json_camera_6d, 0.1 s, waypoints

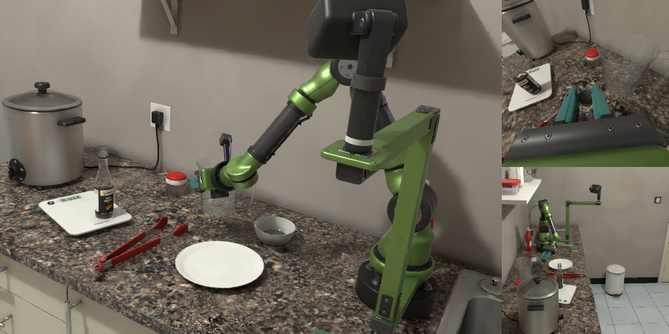R -125 39 1278, -49 13 86, 86 -8 50, 27. Camera 625, 8 -93 -35
{"arm": {"position": [-0.125, 0.039, 1.278], "rotation": [-0.131, -0.989, 0.071, 0.864, -0.079, 0.498], "gripper": 0.027}}

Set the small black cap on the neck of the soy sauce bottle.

{"arm": {"position": [-0.162, 0.007, 1.269], "rotation": [-0.168, -0.985, -0.046, 0.742, -0.157, 0.651], "gripper": 0.000}}
